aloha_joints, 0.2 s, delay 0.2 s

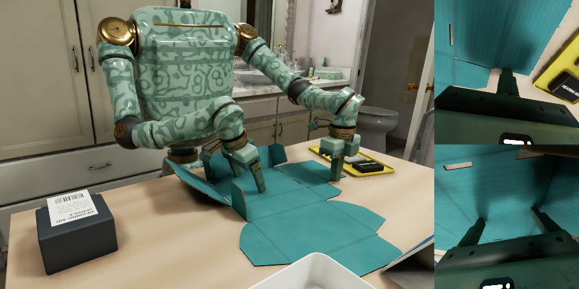R joints 40 8 -38 90 82 -116 -6, 473 -14 18, 0 38 -92, -100 0 0, 99. L joints 58 20 -44 66 84 -121 68, 578 216 15, -1 2 -100, 0 100 2, 0. Torso joints 308. Base. Camera 1047 -461 372, -81 49 -33, 51 86 0
[1.017, 0.340, -0.768, 1.144, 1.466, -2.104, 1.192, 0.00, 0.700, 0.138, -0.672, 1.576, 1.436, -2.032, -0.111, 0.90, 0.308, 0.000, 0.000, 0.000]

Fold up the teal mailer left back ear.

[1.061, 0.310, -0.771, 1.099, 1.478, -2.124, 1.159, 0.00, 0.691, 0.132, -0.672, 1.557, 1.404, -2.005, -0.138, 0.90, 0.307, 0.000, 0.000, 0.000]
